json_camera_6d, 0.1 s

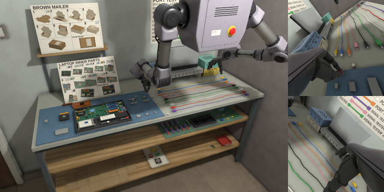R 554 -200 1578, 0 86 52, -58 -42 69, 96, tips 15 -12 123, 26 105 124, 5 106 125, -16 106 122, -40 102 103. L 21 -49 1560, -1 86 51, -70 36 -62, 0, tips 15 -39 125, 21 -55 126, 5 -44 63, -12 -42 56, -28 -40 51. Base. Camera 814, 0 -86 -52
{"right": {"position": [0.554, -0.200, 1.578], "rotation": [-0.812, 0.301, -0.500, -0.584, -0.420, 0.695], "gripper": 0.096, "thumb": [0.015, -0.012, 0.123], "index": [0.026, 0.105, 0.124], "middle": [0.005, 0.106, 0.125], "ring": [-0.016, 0.106, 0.122], "little": [-0.040, 0.102, 0.103]}, "left": {"position": [0.021, -0.049, 1.560], "rotation": [0.715, 0.361, -0.598, -0.699, 0.361, -0.618], "gripper": 0.000, "thumb": [0.015, -0.039, 0.125], "index": [0.021, -0.055, 0.126], "middle": [0.005, -0.044, 0.063], "ring": [-0.012, -0.042, 0.056], "little": [-0.028, -0.040, 0.051]}, "base": [0.000, 0.000, 0.000]}

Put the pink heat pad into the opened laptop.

{"right": {"position": [0.550, -0.200, 1.578], "rotation": [-0.812, 0.299, -0.502, -0.584, -0.422, 0.694], "gripper": 0.096, "thumb": [0.015, -0.012, 0.123], "index": [0.026, 0.105, 0.124], "middle": [0.005, 0.106, 0.125], "ring": [-0.016, 0.106, 0.122], "little": [-0.040, 0.102, 0.103]}, "left": {"position": [0.016, -0.050, 1.559], "rotation": [0.715, 0.362, -0.597, -0.699, 0.358, -0.619], "gripper": 0.000, "thumb": [0.017, -0.054, 0.119], "index": [0.020, -0.041, 0.120], "middle": [0.005, -0.045, 0.063], "ring": [-0.012, -0.043, 0.056], "little": [-0.027, -0.040, 0.051]}, "base": [0.010, 0.029, 0.003]}
